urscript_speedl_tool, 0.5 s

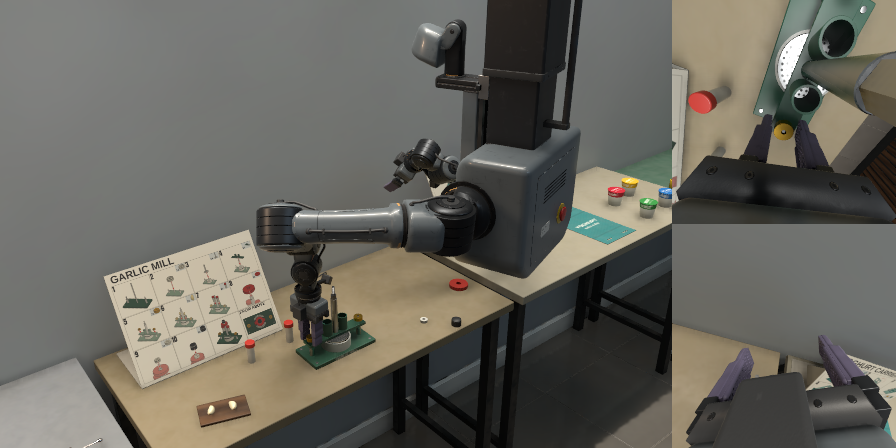R 160 779 1989, -34 58 74, 52 -54 66, 94. L -107 1031 1487, 0 100 0, 74 0 -68, 34. Base. Camera 1919, -2 43 90, 100 4 0

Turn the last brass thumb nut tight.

speedl(in_tool([0.000, 0.000, 0.000, 0.00, 0.00, 0.00]), a=5) # right
rq_move(0) # right
speedl(in_tool([0.001, 0.000, -0.001, 0.00, 0.00, -0.97]), a=5) # left
rq_move(172) # left
set_base([0.000, 0.000, 0.000])
